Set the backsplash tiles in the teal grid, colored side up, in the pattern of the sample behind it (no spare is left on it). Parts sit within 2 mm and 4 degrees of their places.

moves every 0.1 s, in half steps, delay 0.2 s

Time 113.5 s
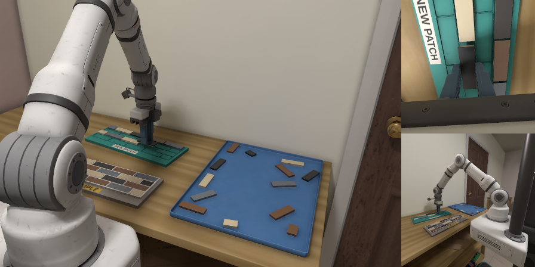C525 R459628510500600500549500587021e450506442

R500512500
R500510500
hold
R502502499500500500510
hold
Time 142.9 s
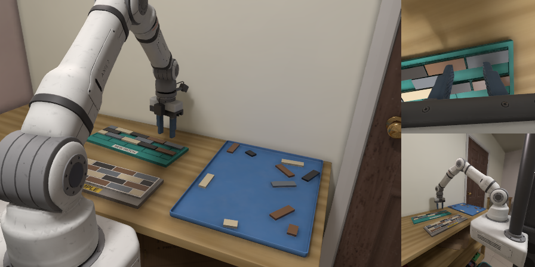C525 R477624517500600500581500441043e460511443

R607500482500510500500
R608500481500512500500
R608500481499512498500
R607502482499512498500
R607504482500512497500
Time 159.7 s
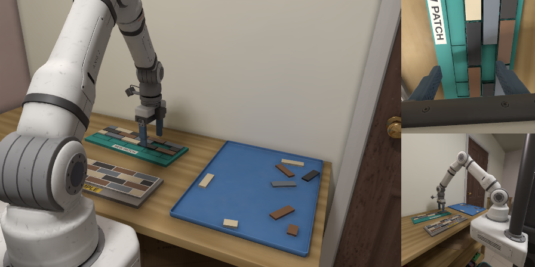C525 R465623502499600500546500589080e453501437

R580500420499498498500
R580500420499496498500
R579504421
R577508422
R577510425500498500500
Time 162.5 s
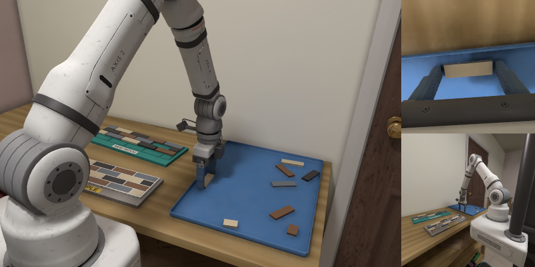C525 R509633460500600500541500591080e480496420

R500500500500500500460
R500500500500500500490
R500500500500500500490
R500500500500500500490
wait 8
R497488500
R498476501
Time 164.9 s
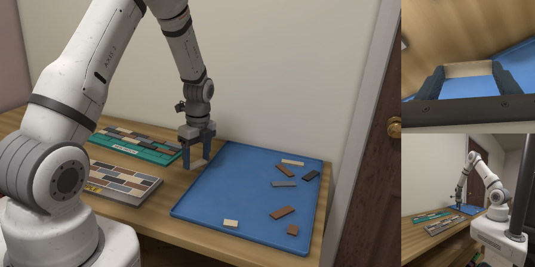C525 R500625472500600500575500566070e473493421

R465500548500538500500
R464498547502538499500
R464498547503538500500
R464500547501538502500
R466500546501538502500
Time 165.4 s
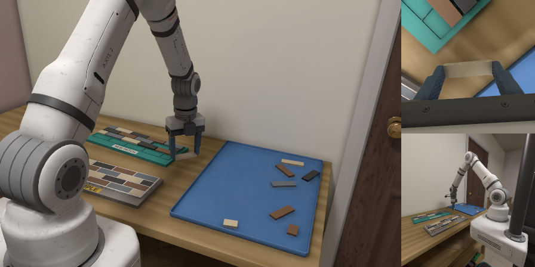C525 R491625484500600500593500537070e468496427

R465500548500538500500
R464498547500540500500
R464500547500540500500
R466502546501538502500
R467504547501538502500
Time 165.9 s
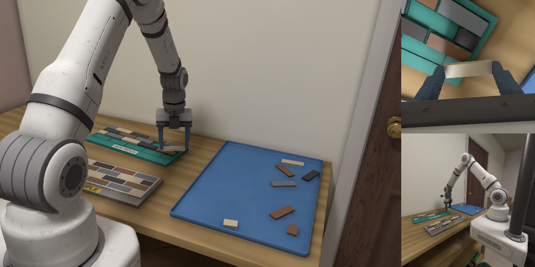C525 R482625496500600500600500503070e463500433

R466508546500538500500
R468508544500538500500
R472508537500538500500
R477506530503538500500
R485506520500530500500
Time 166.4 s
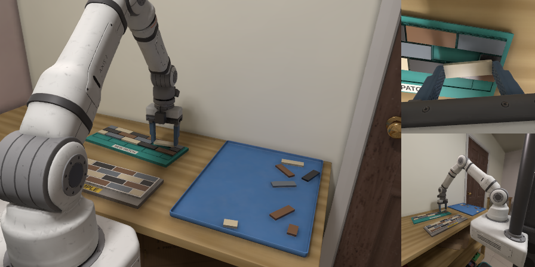C525 R473627507500600500595500470070e458506440

R489502512500522500500
R496500505500512500500
hold
hold
hold
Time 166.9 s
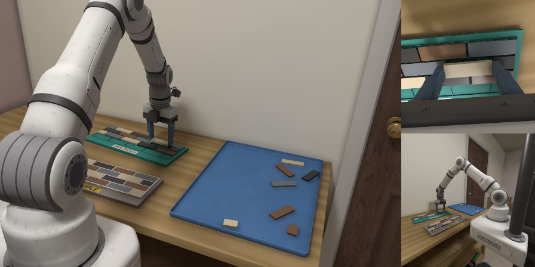C525 R470628511500600500587500451070e456508442

R500504500
R500508500
R502510499
R500510497500502500500
R500510497
R500508500
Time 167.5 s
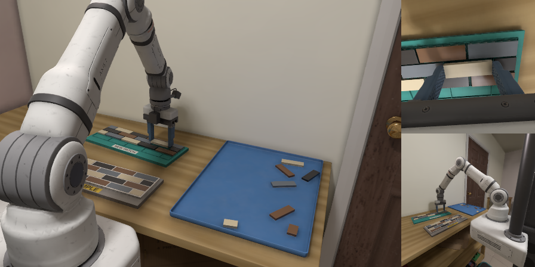C525 R470629511500600500587500451070e457509443

hold
R500500500500500500510
hold
R500500500
hold
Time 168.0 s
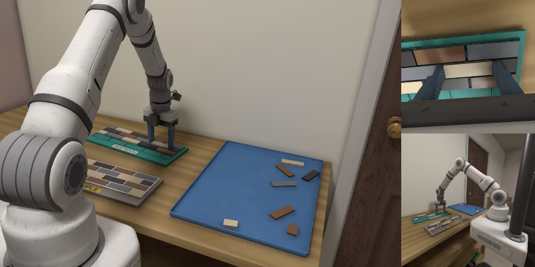C525 R470631511500600500587500450071e457510444

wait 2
R500490500
R502480499
R509474496500504500500
R521478492500508500500
R541482486500512500500
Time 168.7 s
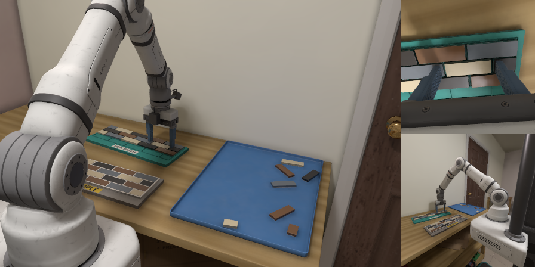C525 R470629511500600500587500450080e457509443

R560484478500514500500
R578486472500516500500
R590490469500516500500
R598496466500516500500
R601498464500516500500
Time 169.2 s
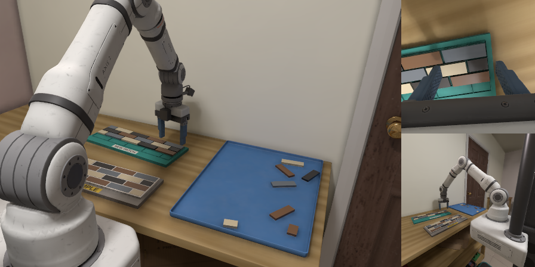C525 R482624507500600500581500441080e463506439

R602498465500516500500
R602498465500516500500
R602500465499516498500
R603500462499516498500
R602500465499516498500
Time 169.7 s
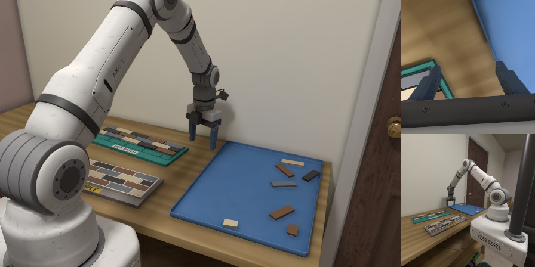C525 R508624499499600500572501430080e476507434

R602500465500516500500
R602500465500516500500
R602500465502516499500
R601504464500516497500
R600506465499516498500
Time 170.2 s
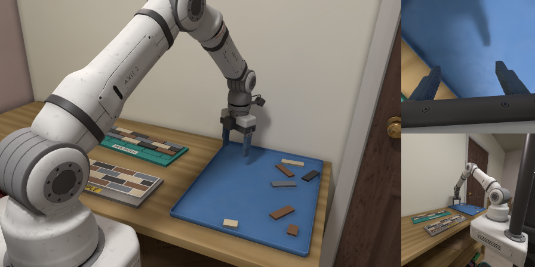C525 R535624490499600500561500421080e490512430

R598510466500516500500
R595512468500516500500
R581512473500516500500
R564510477499516498500
R545508484500512497500
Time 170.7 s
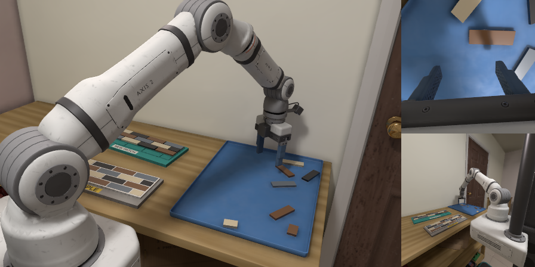C525 R561626482499600500549500413080e503521425

R529504489502510499500
hold
hold
R498500501
R500500500
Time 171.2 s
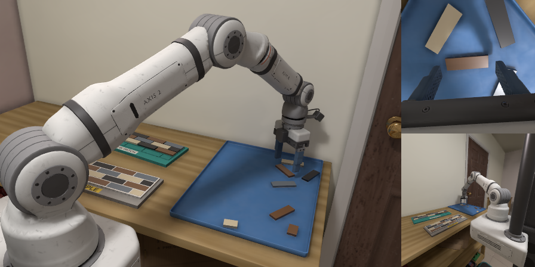C525 R572627478500600500540501408080e509527423

hold
R500506500
R498514501
R498520501
R498522501
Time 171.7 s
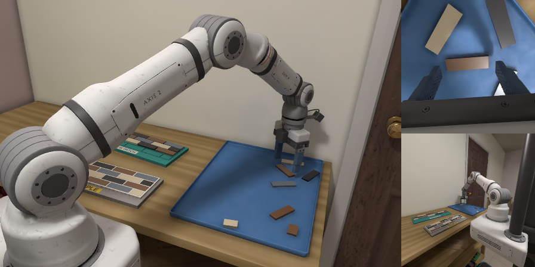C525 R571628478500600500540500408080e509527424

R498520501
R498516501
hold
R500504500
R500500500500502500460
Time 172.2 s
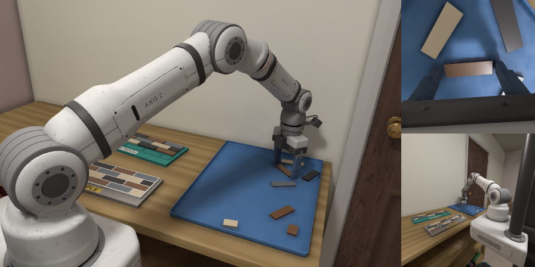C525 R571633479500600500540500408080e510530425

R500500500500502500460
R500498500500500500460
R500500500500500500460
R500500500500500500490
R500500500500500500490
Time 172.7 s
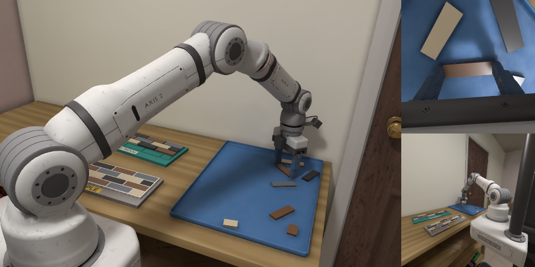C525 R571633479500600500540500408071e510530425

R500500500500500500490
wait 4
R499488498
R497478500
R490468502500496500500
R476468507500494500500
R454470515500490500500
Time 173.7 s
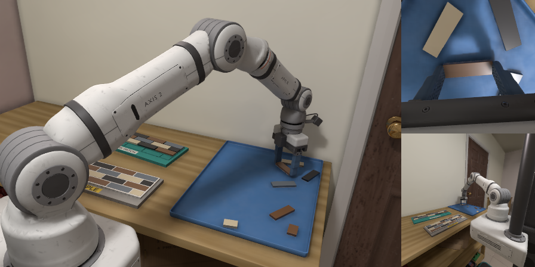C525 R571631479500600500540500408070e510529424

R434474521500488500500
R415480528500488500500
R401486533500488500500
R393492535498488501500
R390494535498488501500
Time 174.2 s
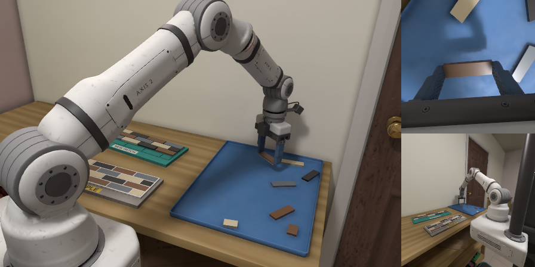C525 R555624484500600500548500412070e502519426

R389496536500488500500
R389498536500488500500
R389500536501488502500
R389500536501488502500
R389500536500488500500
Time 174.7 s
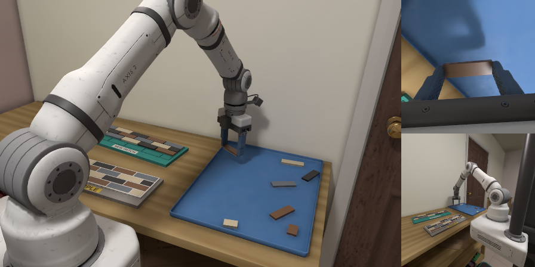C525 R527624492501600500557499418070e487510430

R389498536500488500500
R389498536500488503500
R389500536500488503500
R389500536500488500500
R387500537500488500500
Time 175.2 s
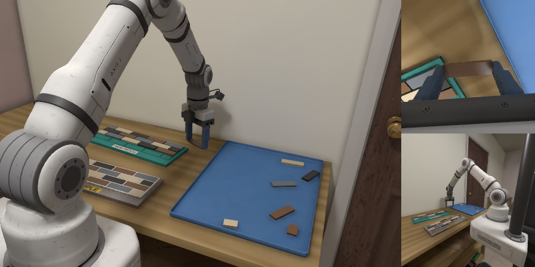C525 R498624501500600500565500424070e472506435

R389498536501488502500
R389498536501488502500
R389500536500488500500
R389500536500488500500
R389500536500488500500
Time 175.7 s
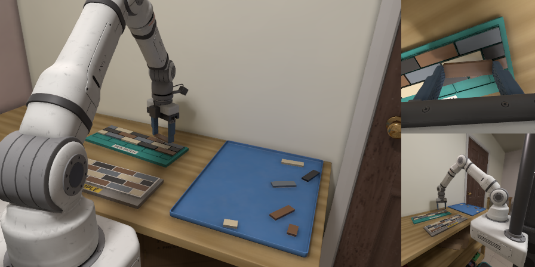C525 R469624510500600500573500432070e457505440

R389500536501488502500
R389504536501488502500
R391508537501488502500
R393512535500488500500
R396512533500488500500
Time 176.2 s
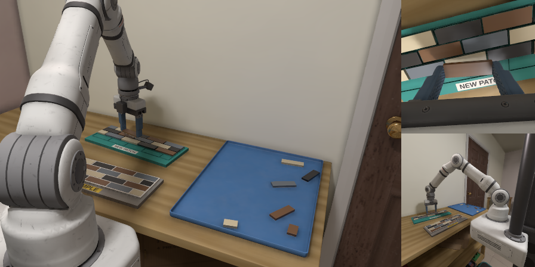C525 R441624519500600500580500440070e442509445

R410512528500488500500
R428510523501488502500
R453508516501490502500
R470506509
R486502505500496500500
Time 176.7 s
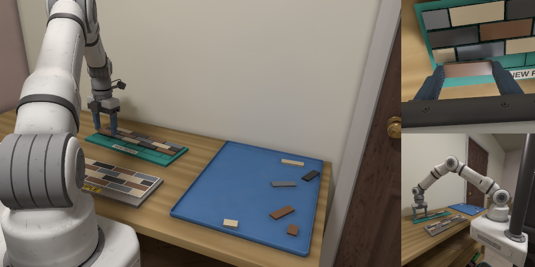C525 R418627526500600500586500449070e429517449

hold
hold
hold
R500504497
R500508497
R500514497
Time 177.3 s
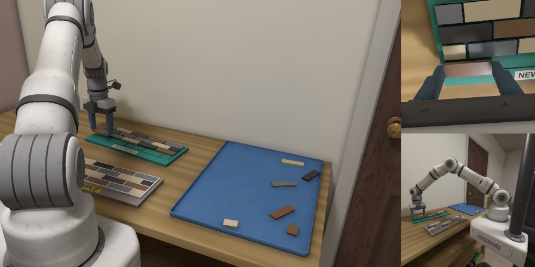C525 R415628527500600500587500451070e427519450

R500514497
R499514498
R499510498
hold
R500502500500500500510
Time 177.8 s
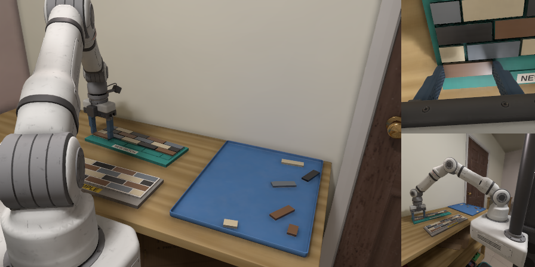C525 R415631527500600500587500451070e427520451

R500500500
hold
hold
hold
hold
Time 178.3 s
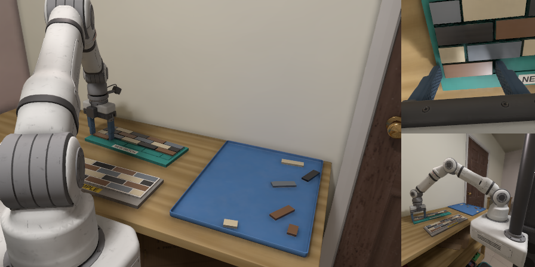C525 R415632527500600500587500451080e427521451

R500488500
R502478499
R510472493500494500500
R520476483500490500500
R538478471500486500500
R555480459500484500500
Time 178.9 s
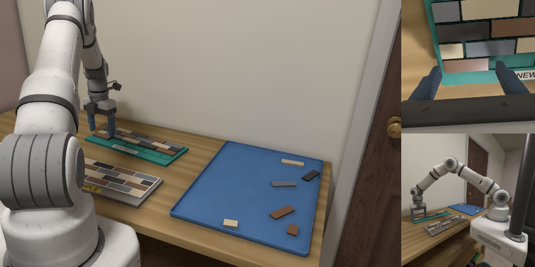C525 R416628526500600500589500453080e427518450

R573484447500482500500
R584488439500480500500
R592492433500480500500
R593496430500480500500
R593498430499482498500
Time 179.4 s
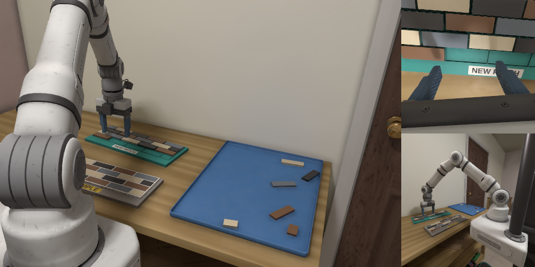C525 R433624514500600500595500468080e436507443

R593498430499482498500
R593500430499482498500
R593500430500480500500
R594500432499480498500
R596500431499482498500
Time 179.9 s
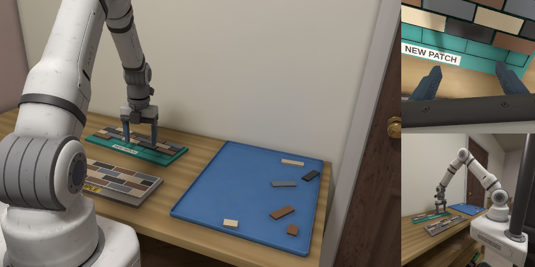C525 R457624496500600500599500484080e448498434

R596500431499482498500
R593500430498480501500
R593498430500480500500
R593498430499482498500
R593498430499482498500
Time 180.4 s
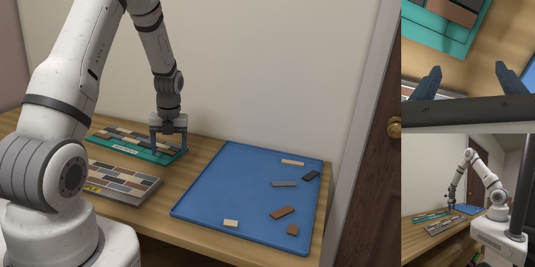C525 R482624479499600500600501502080e461493426

R594500432499480498500
R596500431499480498500
R593500430499480498500
R593500430499482498500
R593500430499482498500
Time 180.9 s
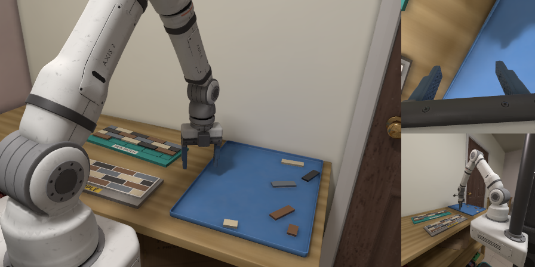C525 R506624462500600500598500519080e474491417

R594500432500482500500
R593502430500480500500
R593504430499480498500
R594506432499480498500
R592508433499482498500
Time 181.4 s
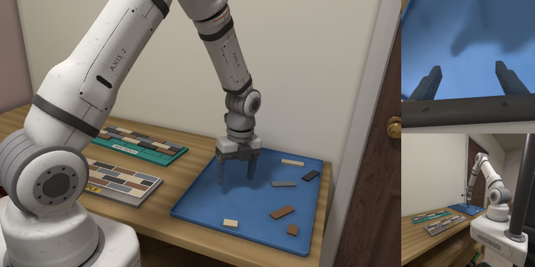C525 R530624444499600501594500535080e487492407

R587512437499482498500
R574512446499482498500
R560510456499482498500
R542506469500484500500
R525506480500488500500
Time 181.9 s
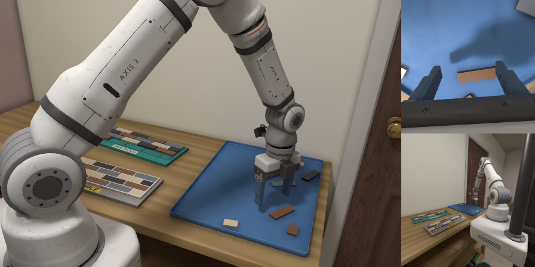C525 R552627429500600500587500550080e500497399

R511502492
R503500498
hold
hold
R500508500
R501514502
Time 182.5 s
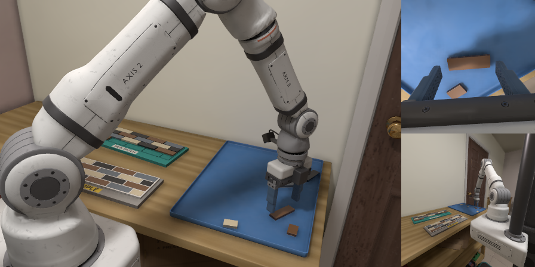C525 R557628425500600500583500556080e504499397

R503520500
R500522500
R500520500
R500516500
R500510500
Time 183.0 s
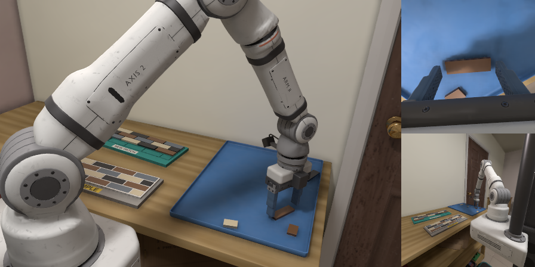C525 R557631425500600500583500556080e505501398

hold
hold
R500500500500500500460
R500500500500500500460
R500500500500500500460
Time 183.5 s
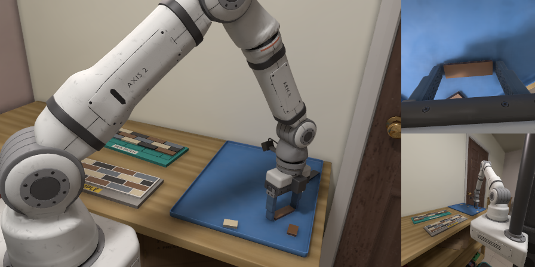C525 R557634426500600500583500556080e507502399

R500498500500500500460
R500498500500500500490
R500500500500500500490
R500500500500500500490
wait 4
R499488498
R497478500500502500500
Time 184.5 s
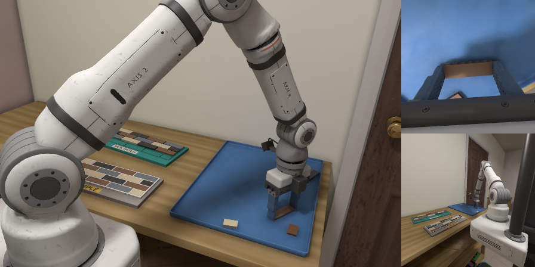C525 R557634426500600500583500556070e507502399

R490470507500506500500
R480468517500512500500
R465470530500518500500
R448474541500522500500
R430482554500522500500
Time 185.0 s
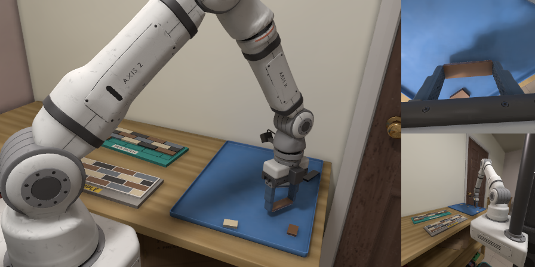C525 R555628428500600500586500551070e503499398

R418486564500522500500
R412492569501524502500
R410496570501524502500
R408498571501524502500
R408498571500522500500
